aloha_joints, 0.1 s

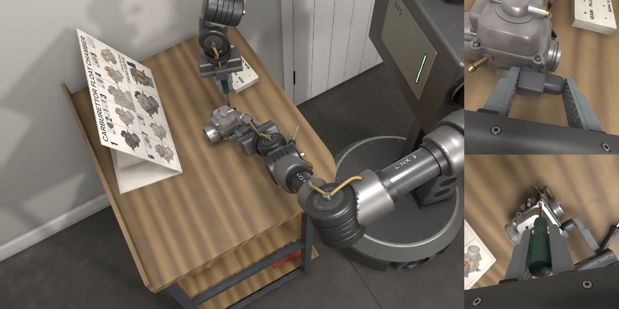R joints 117 17 -118 95 -68 24 84, 552 -159 965, 0 0 -100, -99 14 0, 18. L joints 85 17 -118 99 -5 -10 -94, 523 -86 834, 19 -79 -58, -97 -24 0, 50. Torso joints 673. Base. Camera 624 654 1989, -3 -50 -86, -96 26 -12
[1.488, 0.291, -2.068, 1.736, -0.095, -0.167, -1.646, 0.46, 2.039, 0.298, -2.068, 1.652, -1.184, 0.418, 1.459, 0.16, 0.673, 0.000, 0.000, 0.000]

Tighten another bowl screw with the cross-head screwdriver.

[1.490, 0.290, -2.069, 1.738, -0.096, -0.172, -1.648, 0.37, 2.082, 0.282, -2.142, 1.676, -1.105, 0.447, 0.938, 0.07, 0.672, 0.000, 0.000, 0.000]
